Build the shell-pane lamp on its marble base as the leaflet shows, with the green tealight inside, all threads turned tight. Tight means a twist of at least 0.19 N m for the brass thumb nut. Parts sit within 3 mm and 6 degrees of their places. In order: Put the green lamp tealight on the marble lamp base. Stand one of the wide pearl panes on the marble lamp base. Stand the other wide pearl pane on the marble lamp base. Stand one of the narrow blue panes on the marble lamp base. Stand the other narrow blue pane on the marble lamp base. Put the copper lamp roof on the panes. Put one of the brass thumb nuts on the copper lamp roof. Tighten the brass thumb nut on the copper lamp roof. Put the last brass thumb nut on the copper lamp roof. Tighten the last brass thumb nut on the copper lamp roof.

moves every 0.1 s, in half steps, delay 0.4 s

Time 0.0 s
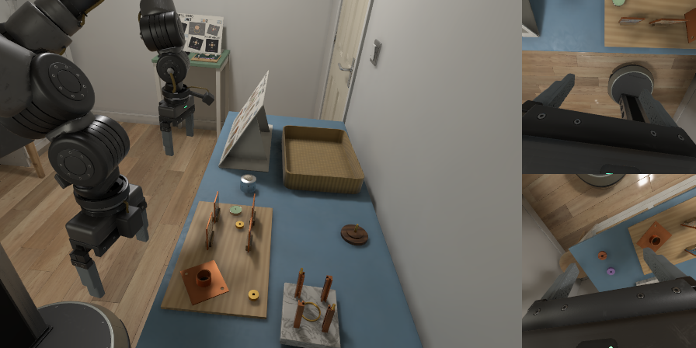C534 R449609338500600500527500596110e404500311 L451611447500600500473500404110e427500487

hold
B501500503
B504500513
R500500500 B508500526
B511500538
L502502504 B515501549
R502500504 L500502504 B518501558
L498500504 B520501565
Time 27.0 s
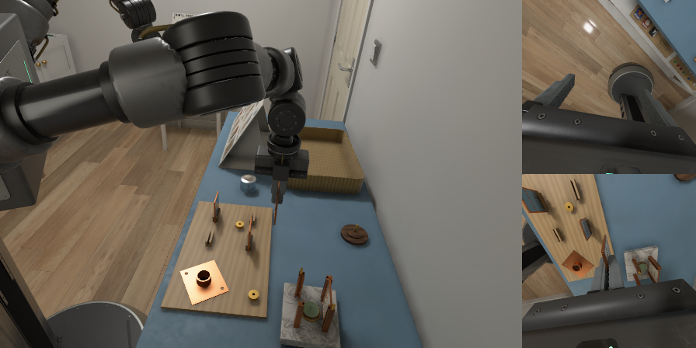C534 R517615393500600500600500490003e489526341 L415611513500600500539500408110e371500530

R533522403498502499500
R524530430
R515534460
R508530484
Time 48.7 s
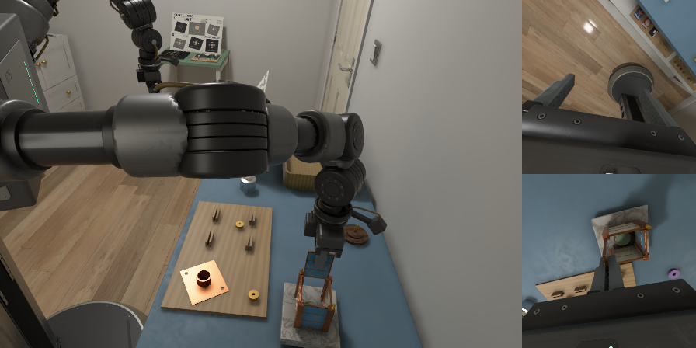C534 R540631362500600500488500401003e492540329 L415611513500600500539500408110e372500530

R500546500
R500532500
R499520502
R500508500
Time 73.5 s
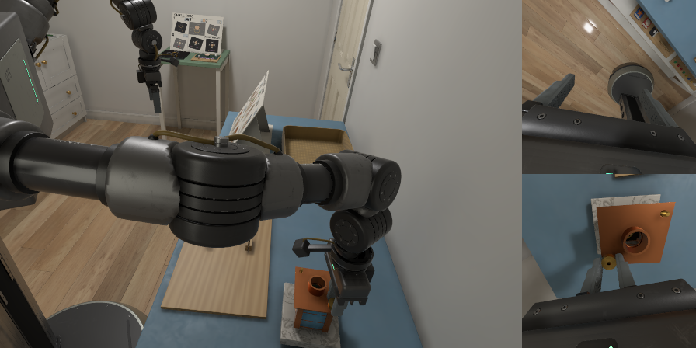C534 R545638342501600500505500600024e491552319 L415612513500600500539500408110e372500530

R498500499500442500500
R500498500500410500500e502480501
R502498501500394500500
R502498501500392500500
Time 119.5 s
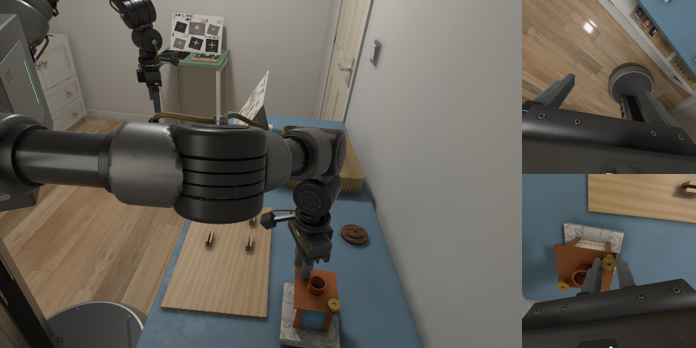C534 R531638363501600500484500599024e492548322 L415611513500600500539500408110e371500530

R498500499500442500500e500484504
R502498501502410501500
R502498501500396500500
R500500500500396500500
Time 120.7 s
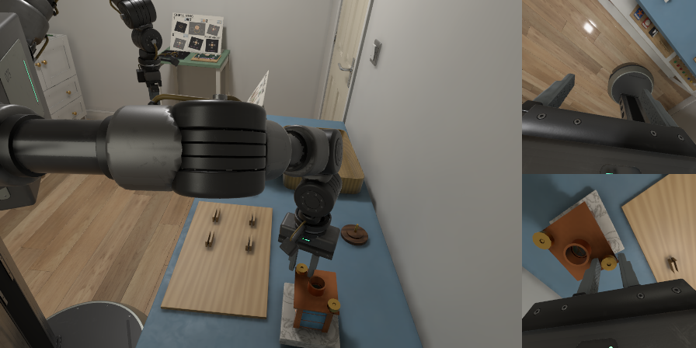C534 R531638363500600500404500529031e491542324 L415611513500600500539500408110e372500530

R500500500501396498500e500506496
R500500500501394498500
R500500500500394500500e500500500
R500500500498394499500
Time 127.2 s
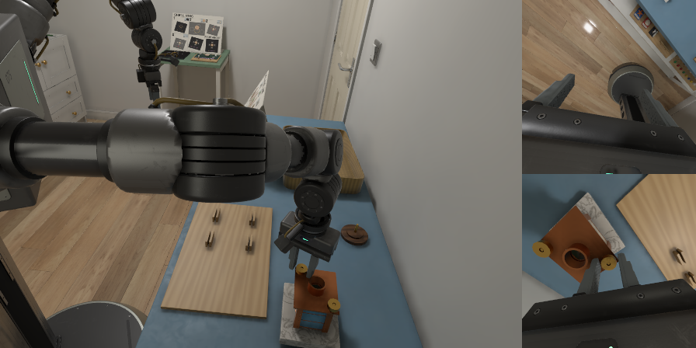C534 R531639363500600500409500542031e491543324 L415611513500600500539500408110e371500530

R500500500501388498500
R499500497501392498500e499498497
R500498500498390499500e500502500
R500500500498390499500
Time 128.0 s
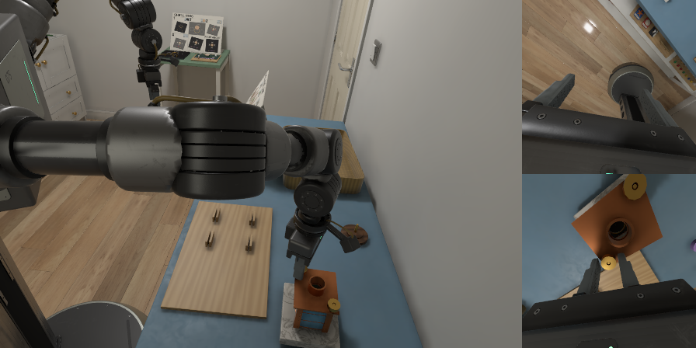C534 R531638363500600500463500407031e491543324 L415611513500600500539500408110e371500530

R500500500500390500500
R500502500500390500500e500502500
R500500500500390500500
R498500499500392500500e500506496
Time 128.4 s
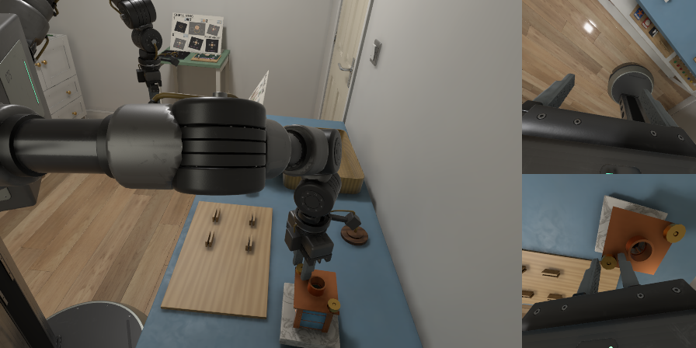C534 R531638363500600500542500409031e491542324 L415611513500600500539500408110e371500530

R499498502500394500500
R498500499500414500500
R500500500500442500500e499502497
R500500500500470500500
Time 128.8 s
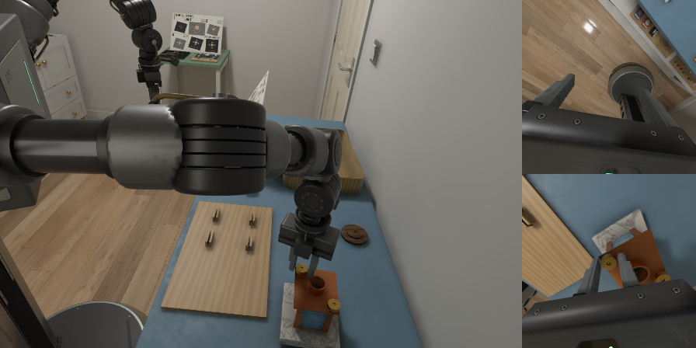C534 R531639363500600500595500468031e491542324 L415611513500600500539500408110e371500530

hold
hold
R500500500500500500500
hold
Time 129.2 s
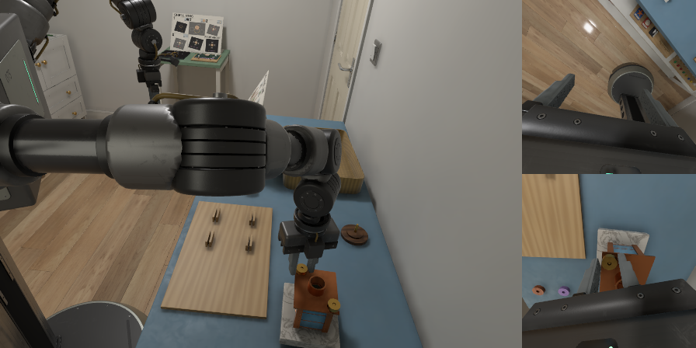C534 R531639363500600500597500523031e491542324 L415612513500600500539500408110e372500530

R500500500500502500487
R500500500500512500500
R498500499500528500500
R498500499500560500500
R498500499500590500500
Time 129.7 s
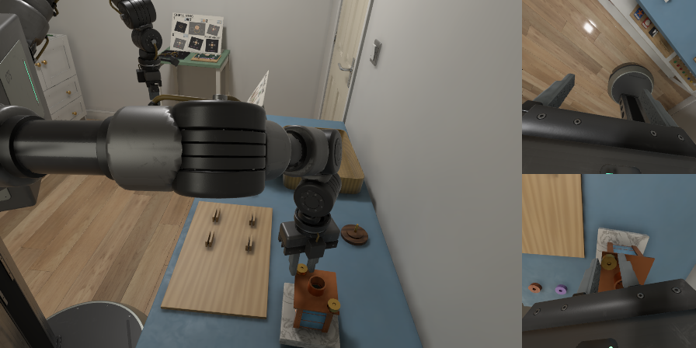C534 R531639363500600500597500524031e491543324 L415611513500600500539500408110e371500530

R498500499500604500492
R498500499500606500500
R498500499500606500500e500510496
R498500499500606500500
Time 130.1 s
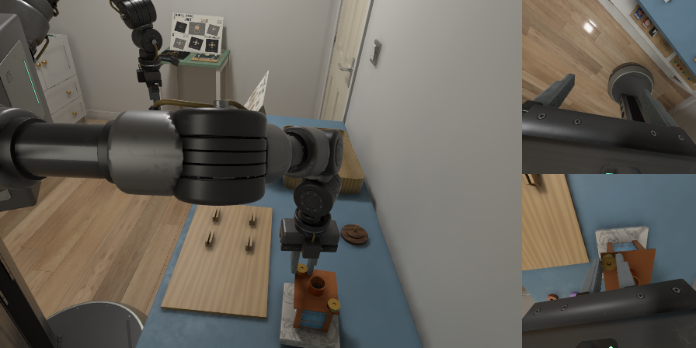C534 R531639363500600500600500493024e492544323 L415611513500600500539500408110e371500530

R498500499500606500500e500504496
R498500499500606500500e500502496
R498500499500606500500e500496500
R498500499500608500500e500498500
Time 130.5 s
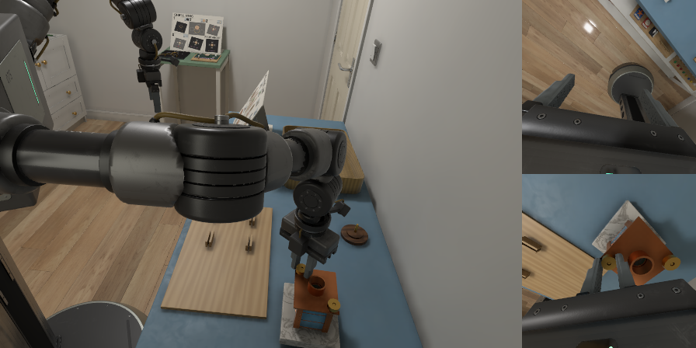C534 R531639363500600500566500425024e492548322 L415611513500600500539500408110e371500530

R498500499500608500500e500498500
R498500499502606501500e499500497
R498500499502606501500e499498497
R498500499500606500500
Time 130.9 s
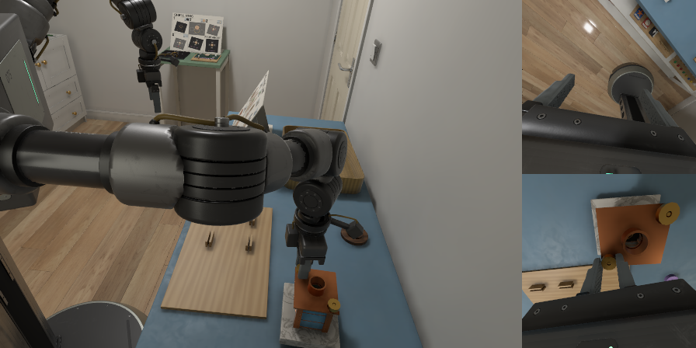C534 R531639363500600500494500400024e492548322 L415611513500600500539500408110e372500530

R498500499500606500500e500498500
R498500499500606500500
R498498499500606500500e500494500
R498498499500606500500
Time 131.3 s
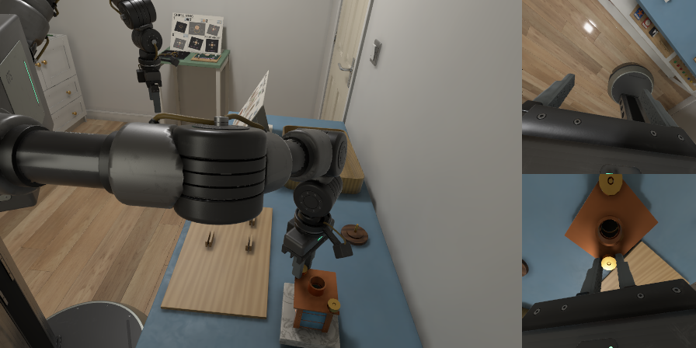C534 R531639363500600500425500434024e492548322 L415611513500600500539500408110e371500530

R498498499500606500500e500498500
R498498499500606500500e500498500
R498498499500606500500e500498500
R500498500502602501500e499498497
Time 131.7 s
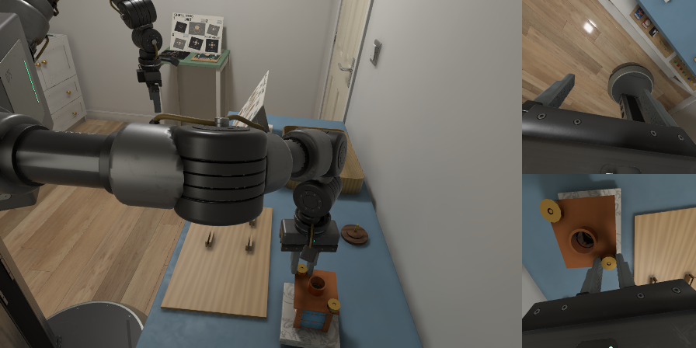C534 R531639363500600500400500506024e492548322 L415611513500600500539500408110e372500530

R500498500502584501500
R500498500500560500500e500498500
R502498501500532500500
R502500501500512500500
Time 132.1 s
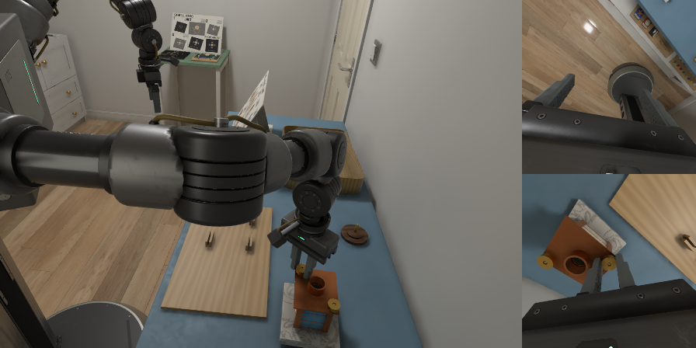C534 R531639363500600500433500574024e492548322 L415611513500600500539500408110e372500530

hold
hold
R500500500500512500500
R500500500500524500500
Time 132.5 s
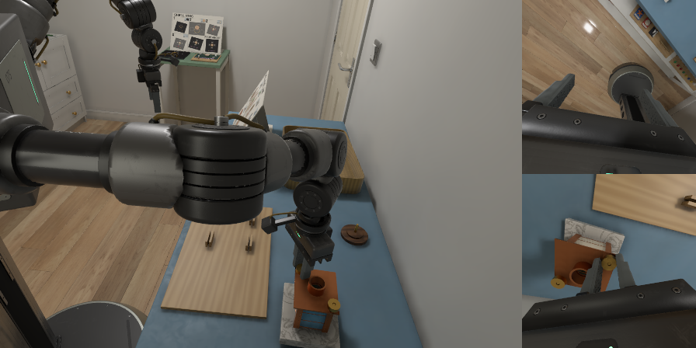C534 R531639363500600500463500593024e492548322 L415611513500600500539500408110e371500530

R500500500500534500500
R500500500500536500500
R498500499500532500500
R498500499500526500500
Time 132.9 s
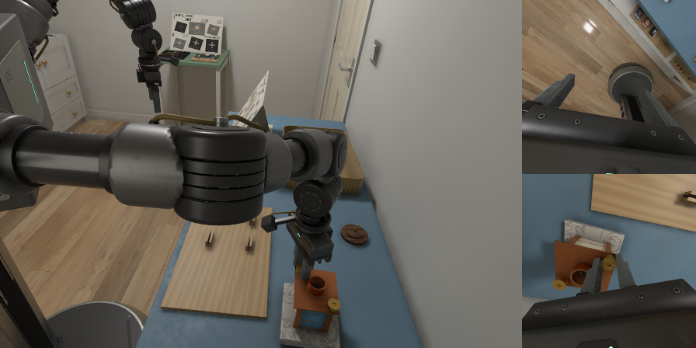C534 R531639363500600500469500595024e492548322 L415611513500600500539500408110e371500530

R500500500500516500500
hold
hold
R500500500500502500510
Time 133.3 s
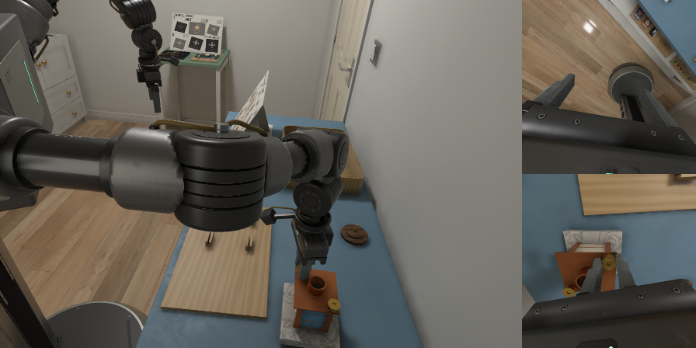C534 R531639363500600500492500600024e492550322 L415611513500600500539500408110e371500530

R500500500500502500508
hold
hold
R500496500
R500480500e499474502
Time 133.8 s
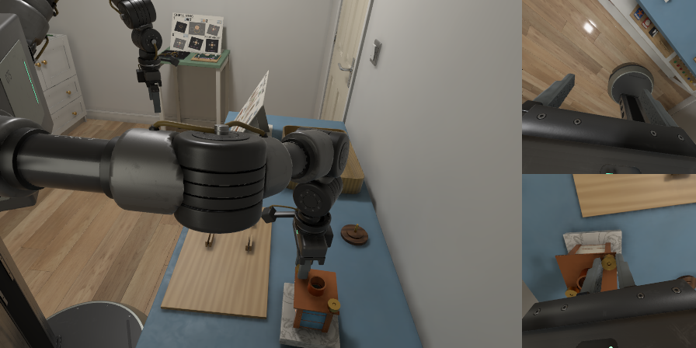C534 R531639363500600500496500600023e492550322 L415611513500600500539500408110e371500530

R498460499500500500529e497456498
R493436500e494448491
R485424502e489442487
R464418506e485432479
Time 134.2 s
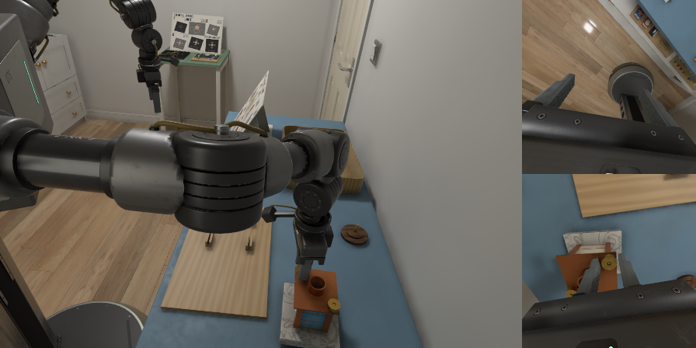C534 R531638363500600500497500600031e492550322 L415611513500600500539500408110e371500530

R440426506500500500500e481430474
R439444507e482446475
R452464506
R475484503
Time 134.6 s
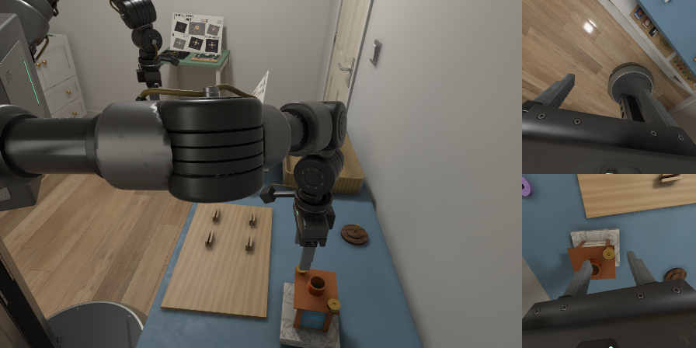C534 R529624364500600500497500600060e490539320 L415611513500600500539500408110e371500530

hold
hold
hold
hold
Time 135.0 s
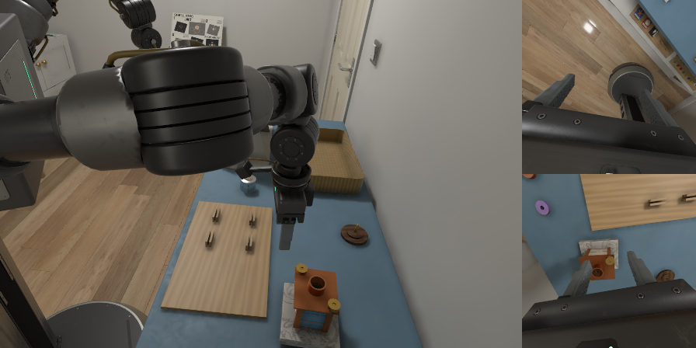C534 R518614365501600500497500600060e487528315 L415611513500600500539500408110e372500530

hold
hold
hold
hold
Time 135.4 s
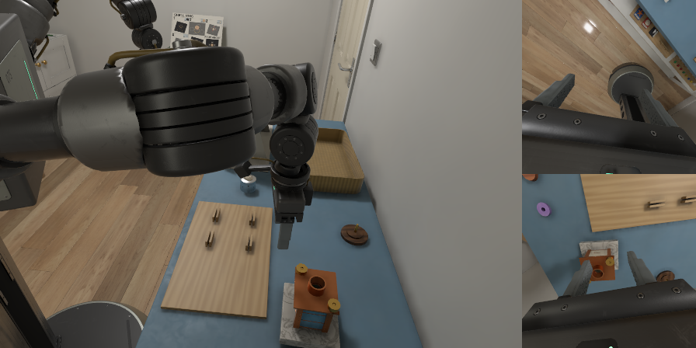C534 R518614365500600500497500600060e487528315 L415611513500600500539500408110e372500530

hold
hold
hold
hold
hold
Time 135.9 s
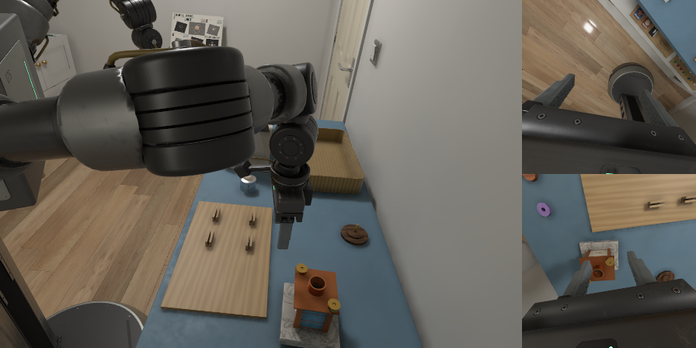C534 R518614365500600500497500600060e487528315 L415611513500600500539500408110e372500530

hold
hold
hold
hold
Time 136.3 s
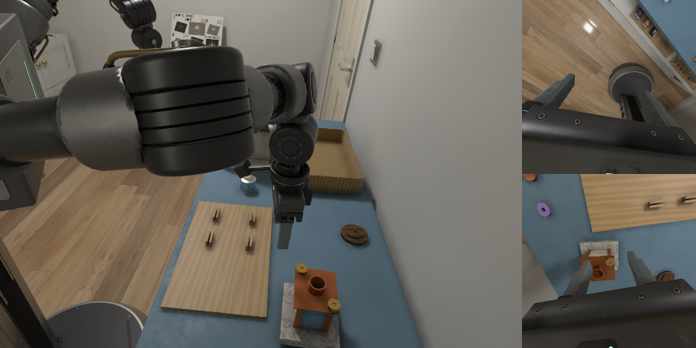C534 R518614365500600500497500600060e487528315 L415611513500600500539500408110e372500530

hold
hold
hold
hold
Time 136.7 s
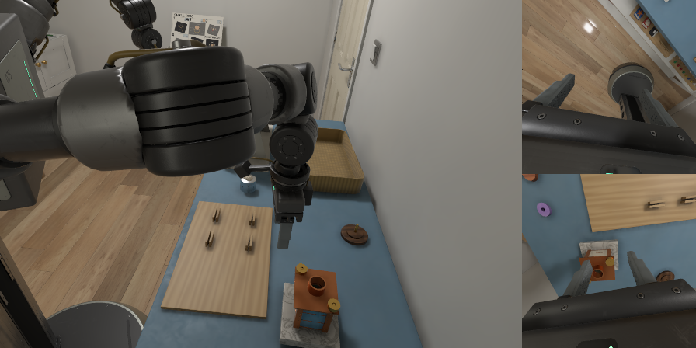C534 R518614365500600500497500600060e487528315 L415611513500600500539500408110e372500530

done
